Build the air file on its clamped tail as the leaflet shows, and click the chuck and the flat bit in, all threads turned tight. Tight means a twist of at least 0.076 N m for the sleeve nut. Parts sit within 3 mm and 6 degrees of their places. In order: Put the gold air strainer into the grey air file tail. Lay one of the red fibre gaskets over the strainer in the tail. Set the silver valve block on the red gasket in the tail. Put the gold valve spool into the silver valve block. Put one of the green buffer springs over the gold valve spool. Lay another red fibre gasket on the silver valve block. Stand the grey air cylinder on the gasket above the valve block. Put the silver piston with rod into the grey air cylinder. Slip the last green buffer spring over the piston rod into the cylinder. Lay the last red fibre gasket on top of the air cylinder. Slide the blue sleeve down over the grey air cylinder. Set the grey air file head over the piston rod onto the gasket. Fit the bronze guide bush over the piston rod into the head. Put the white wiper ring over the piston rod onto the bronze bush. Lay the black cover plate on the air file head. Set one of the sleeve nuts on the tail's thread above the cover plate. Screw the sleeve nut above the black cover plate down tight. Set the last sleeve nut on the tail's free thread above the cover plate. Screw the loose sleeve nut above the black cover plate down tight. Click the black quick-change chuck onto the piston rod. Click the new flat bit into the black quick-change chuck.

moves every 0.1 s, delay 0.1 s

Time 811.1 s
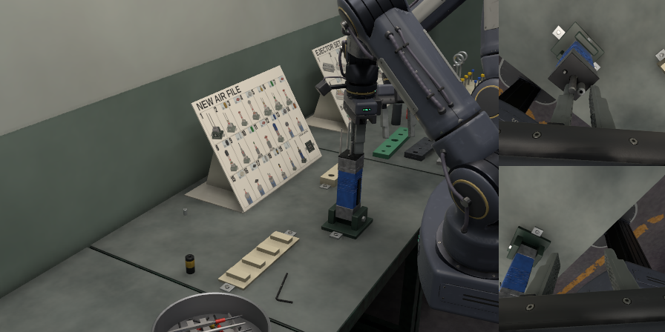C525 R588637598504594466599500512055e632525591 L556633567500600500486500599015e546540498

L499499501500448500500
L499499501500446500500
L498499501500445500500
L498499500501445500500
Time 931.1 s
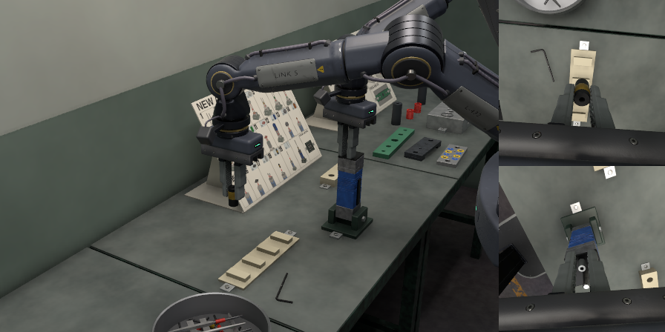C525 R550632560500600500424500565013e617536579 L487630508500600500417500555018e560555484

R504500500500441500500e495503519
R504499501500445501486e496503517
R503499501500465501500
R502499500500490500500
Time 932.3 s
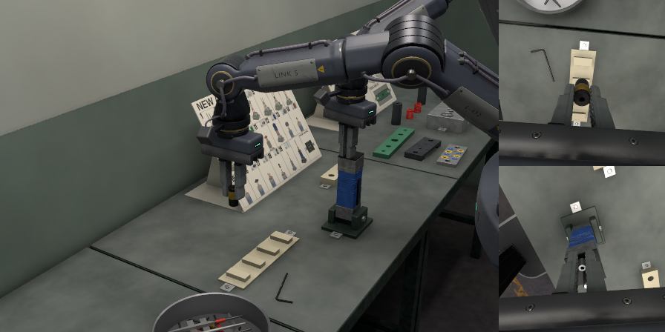C525 R550632560500600500441500581008e617536578 L487630508500600500417500555018e560555484

R500499503500536500505
R500499502500511500500
R501499500500480500500
R503500498500454500500
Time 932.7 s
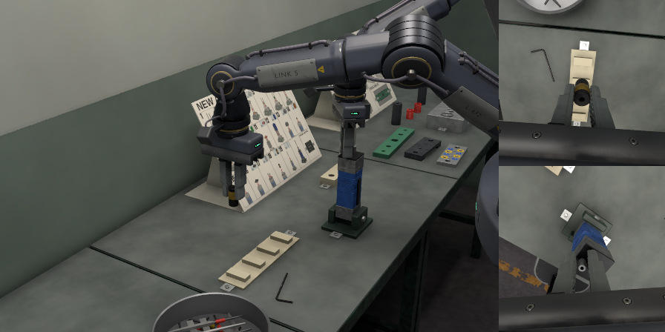C525 R549632561500600500491500600013e618536572 L487630508500600500417500555018e560555484

R503499498500442501500
R504499498500440501500
R504499499500441500500e496501516
R505500499500441500500
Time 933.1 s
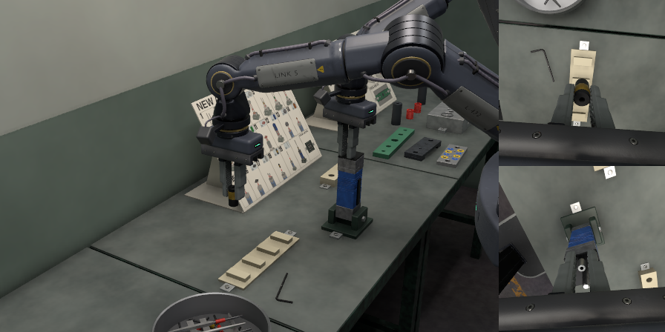C525 R550632560500600500423500564013e617536580 L487630508500600500417500555018e560555484

R505500500500441500500
R504499501500445501486
R503499501500464501500
R502499500500488500500
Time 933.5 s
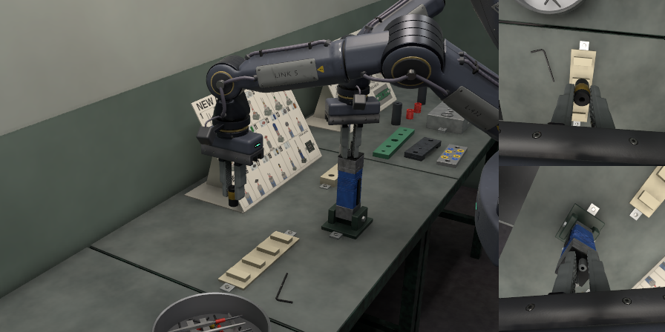C525 R551633560500600500401500483013e615537587 L487630508500600500417500555018e560555484

R500499500500520500500
R499499500500546500500
R498499501500557500500
R498499502500559500500e503499479
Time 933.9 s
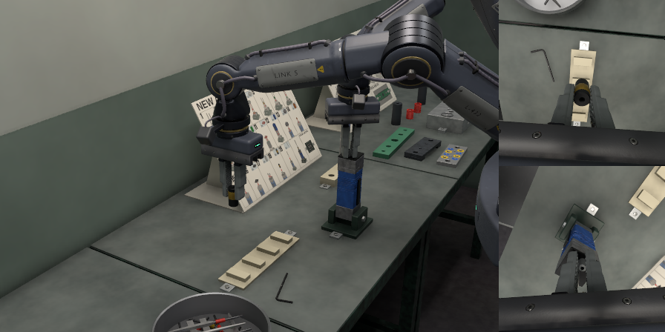C525 R551632560500600500400500505009e615536586 L487630508500600500417500555018e560555484

R498499502500559500500
R499499503500559500500
R499499504500560500500
R500499504500554500510
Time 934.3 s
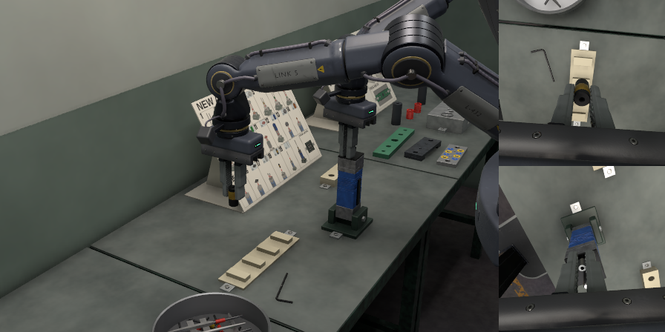C525 R550632560500600500442500581009e617536577 L487630508500600500417500555018e560555484

R500499503500536500505
R501499502500511500500
R501499500500480500500e498501503
R502500498500454500500
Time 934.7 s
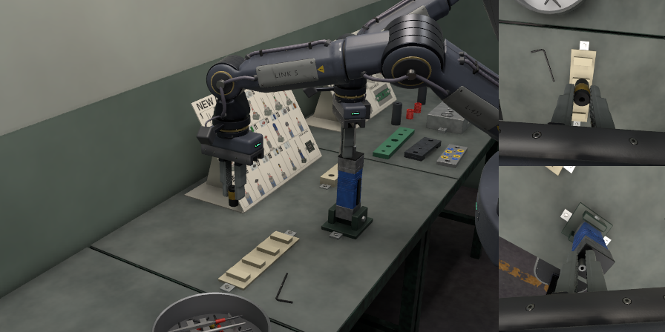C525 R549632561500600500491500600014e618536573 L487630508500600500417500555018e560555484

R503500498500443500500
R504499498500441500500
R505499499500440501500
R505499499500442501500
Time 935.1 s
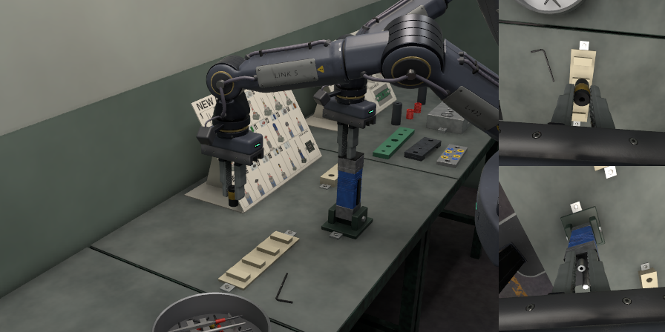C525 R550633560500600500423500564014e616536579 L487630508500600500417500555018e560555484

R505499500500442500500
R504499500500445500486e496503515
R503499501500463500500
R502499500500489500500
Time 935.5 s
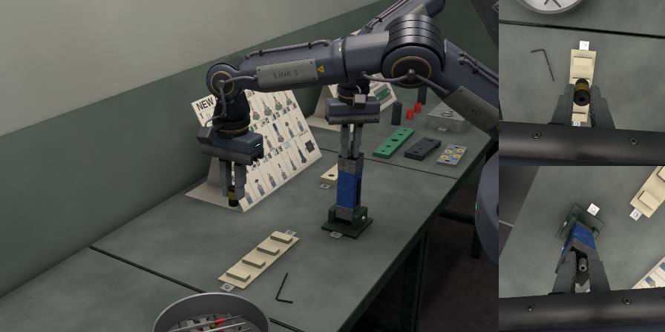C525 R551632560500600500402500482014e615537587 L487630508500600500417500555018e560555484

R500499500500521500500
R499500500500546500500
R498500501500558500500
R498500502500559500500
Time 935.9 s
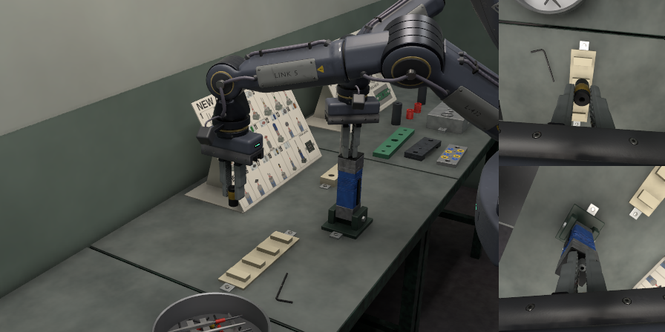C525 R551632560500600500400500505008e615536585 L487630508500600500417500555018e560555484

R498500503500559500500
R499500503500559500500e503501479
R499500504500558500500
R500500504500555500510
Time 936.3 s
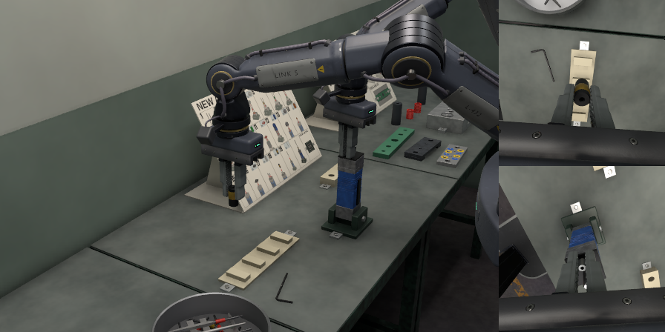C525 R550632560500600499441501581008e617536577 L487630508500600500417500555018e560555484

R500499503500536500506
R501499502500515500500
R501499502500504500500
hold
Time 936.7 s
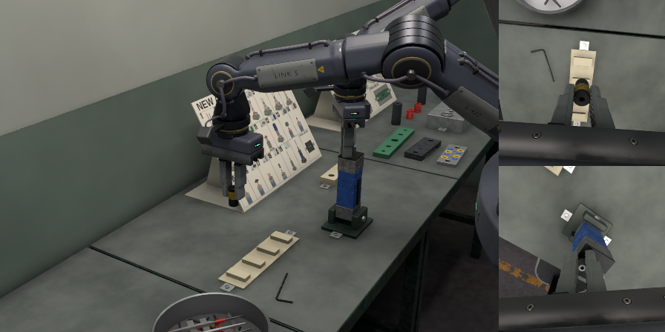C525 R549632561500600499493501600012e618536572 L487630508500600500417500555018e560555484

hold
hold
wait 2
R502500499500475500500
R502500497500451500500
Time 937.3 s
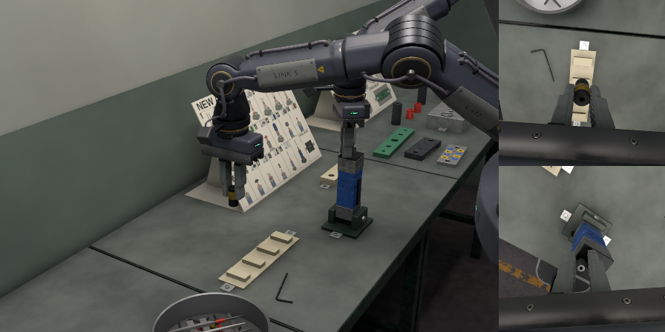C525 R549632561500600499493501600014e618536572 L487630508500600500417500555018e560555484

R503499498500442501500
R504499498500442501500e497500515
R504499499500441501500e496501515
R504499499500442500500e495502517
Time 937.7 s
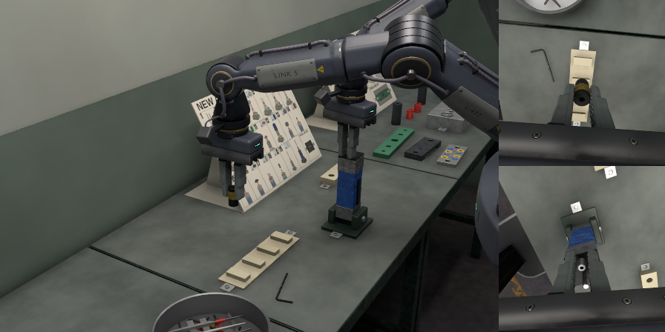C525 R550633560500600499423500564014e617536580 L487630508500600500417500555018e560555484

R505499500500440500500e495503519
R505499501500444501486
R503499501500464501500
R502499500500489500500
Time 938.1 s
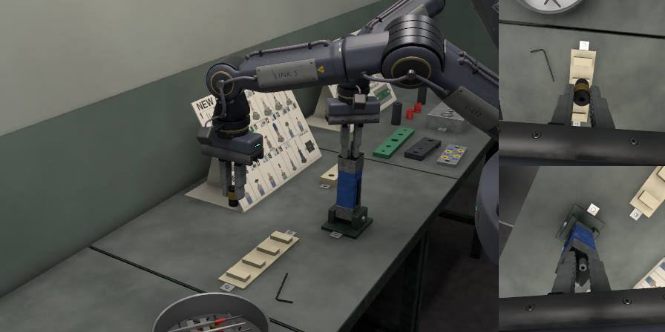C525 R551633560500600500401500483014e615537587 L487630508500600500417500555018e560555484

R500500500500520500500
R498500500500546500500
R498499501500557500500
R498499502500558500500
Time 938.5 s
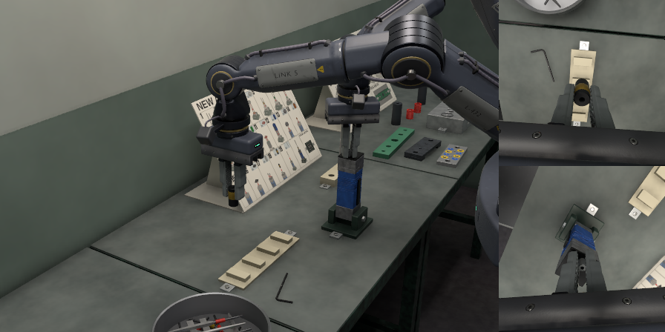C525 R551632560500600500400500506008e616536585 L487630507500600500417500555018e560555484

R498499502500559500500
R499499503500558500500e503501479
R499499504500559500500
R500499504500556499510
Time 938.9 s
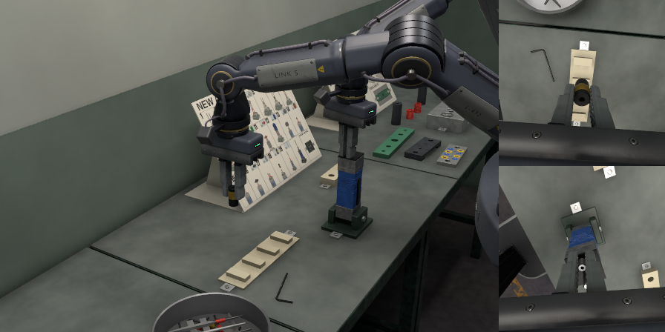C525 R550632560500600499441500581008e617536577 L487630508500600500417500555018e560555484

R500499503500536500506
R501499502500510500500
R501499500500479500500
R502499499500454500500
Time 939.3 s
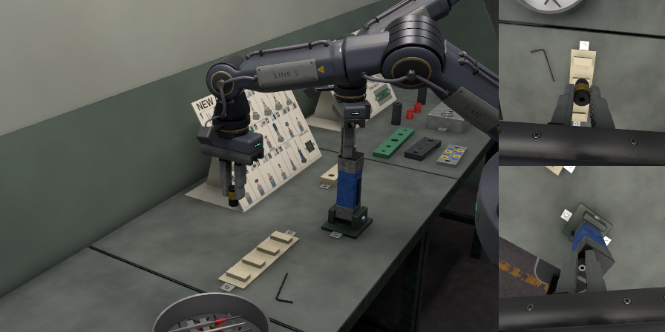C525 R549632561500600499491501600009e618536573 L487630508500600500417500555018e561555484

R503499498500443501500e495500515
R504500498500441501500
R505500498500442500500
R505499499500441500500
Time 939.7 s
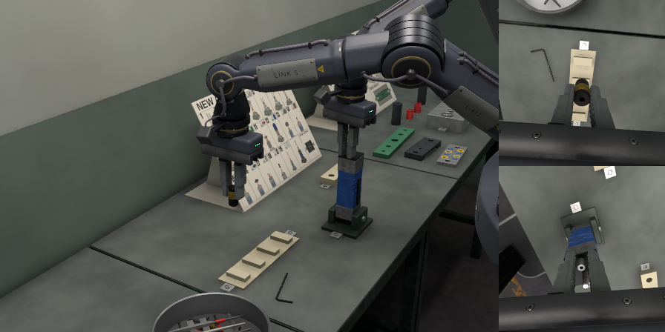C525 R550633560500600499423500564014e617536579 L487630508500600500417500555018e560555484

R504499500500440501500
R504499501500446501486
R503499501500465500500
R502499500500489500500
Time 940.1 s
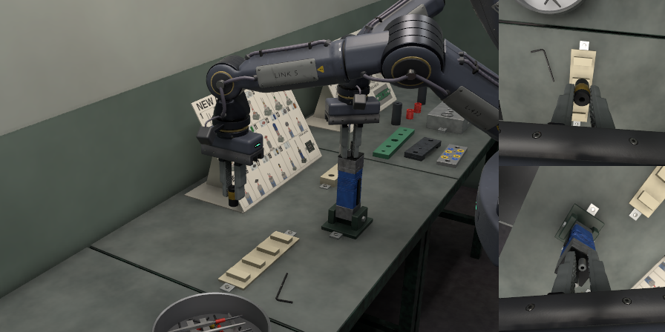C525 R551633560500600500401500483014e615537588 L487630508500600500417500555018e560555484

R500499500500520500500
R499499500500546500500e503498483
R498499501500558500500
R498499501500558500500
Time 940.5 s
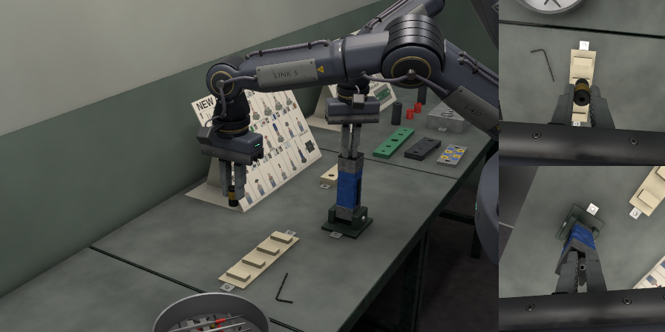C525 R551632560500600500400500506009e616536585 L487630508500600500417500555018e560555484

R498499502500558500500
R498499503500560500500
R499499503500559500500e503501479
R499499504500554500510
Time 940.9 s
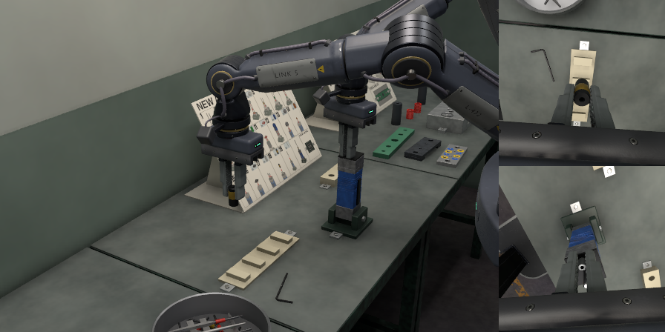C525 R550632560500600499442500582009e617536578 L487630508500600500417500555018e560555484

R500499503500535500505
R500499502500512500500
R501499500500480500500
R501499499500454500500
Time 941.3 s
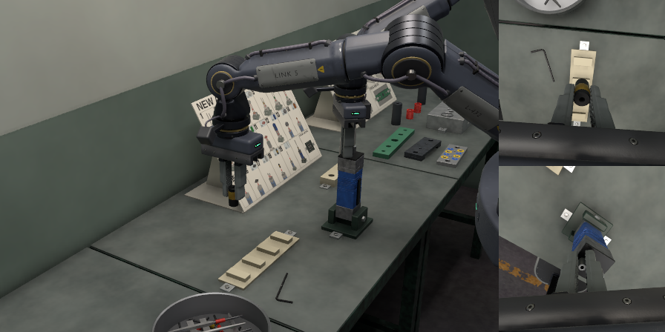C525 R549632561500600499491501600010e618536572 L487630508500600500417500555018e560555484

R503500498500443501500
R504500498500440501500
R505499499500441500500e496501516
R505499500500442500500
